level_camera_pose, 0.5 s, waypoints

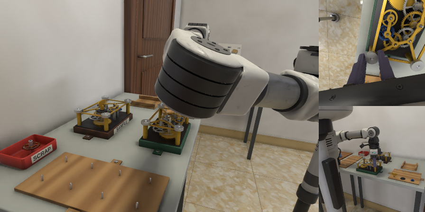R 106 213 615, -1 100 0, -99 -1 -14, 23. Base. Camera 294, 2 33 94, 100 -6 0
R526553404499600500401499486023 B500500500

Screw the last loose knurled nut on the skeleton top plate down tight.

R527553404499600500442499581012
